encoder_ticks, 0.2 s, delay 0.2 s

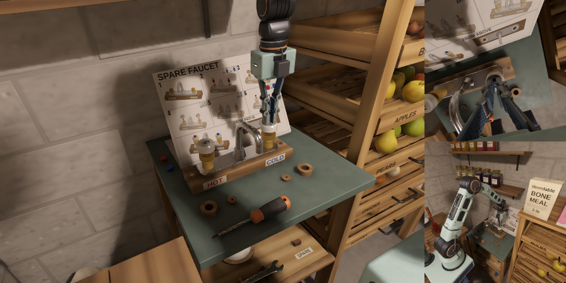R joints -1 33 -6 101 5 46 -3, 531 -33 146, 1 0 -100, -8 -100 0, 8. Torso joints 402. Base. Camera 24 357 474, 78 -32 -54, -43 -90 -8
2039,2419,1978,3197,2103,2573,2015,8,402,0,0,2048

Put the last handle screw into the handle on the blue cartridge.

2039,2419,1978,3196,2103,2573,2015,19,402,0,0,2048
